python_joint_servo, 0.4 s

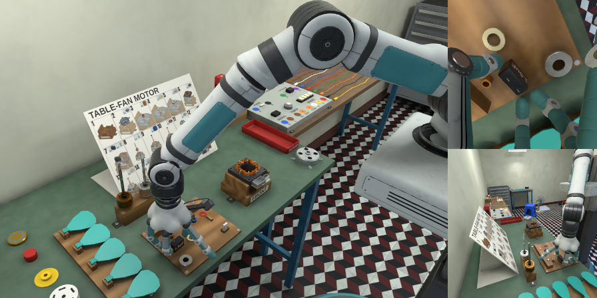R joints -46 64 78 0 39 -47, 492 443 40, 0 0 -100, -4 100 0, 41, tips 0 -49 147, 110 -36 132, 11 15 147, -11 15 147, -113 -36 129. Torso joints 798. Base. Camera 4 819 761, 54 -62 -57, -74 -68 4
arm.servo_j([-0.798, 1.116, 1.353, -0.002, 0.673, -0.815])
arm.gripper.move(0.041)
arm.move_thumb(0.000, -0.049, 0.147)
arm.move_index(0.110, -0.036, 0.132)
arm.move_middle(0.011, 0.015, 0.147)
arm.move_ring(-0.011, 0.015, 0.147)
arm.move_little(-0.113, -0.036, 0.129)
torso.move(0.798)
base.move(0.000, 0.000, 0.000)

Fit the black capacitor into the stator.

arm.servo_j([-0.798, 1.120, 1.354, -0.003, 0.667, -0.815])
arm.gripper.move(0.032)
arm.move_thumb(0.000, -0.039, 0.147)
arm.move_index(0.114, -0.037, 0.128)
arm.move_middle(0.007, 0.009, 0.147)
arm.move_ring(-0.007, 0.009, 0.147)
arm.move_little(-0.113, -0.037, 0.129)
